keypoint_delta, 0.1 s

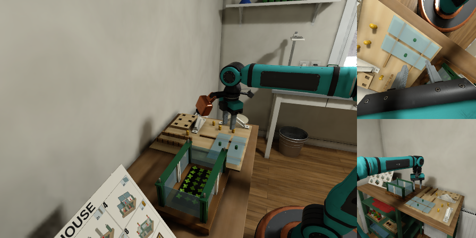R 204 448 774, 0 100 -1, 36 0 -93, 45. Camera 620, -2 47 88, 100 4 0

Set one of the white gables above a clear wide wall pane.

R526509567511500509487501493
